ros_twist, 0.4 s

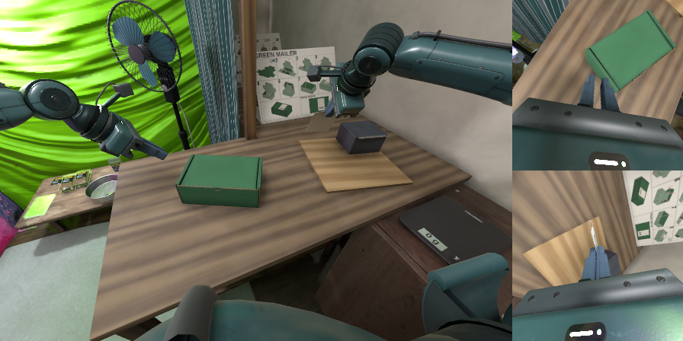R 553 -342 203, 59 -13 -80, 78 -15 60, 0. L 559 116 144, 27 -55 -79, -91 -42 -2, 12. Base. Head -14 41. Camera 111 -21 436, 73 -19 -66, -25 -97 0

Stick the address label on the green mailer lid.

right_twist: {linear: {x: -0.047, y: 0.224, z: -0.025}, angular: {x: -0.07, y: -0.30, z: -0.10}}
right_gripper: {position: 0.000}
left_twist: {linear: {x: 0.021, y: -0.088, z: 0.004}, angular: {x: 0.11, y: 0.02, z: -0.35}}
left_gripper: {position: 0.012}
cmd_vel: {linear: {x: 0.000, y: 0.000}, angular: {z: 0.000}}
head: {pan: 0.00, tilt: 0.00}
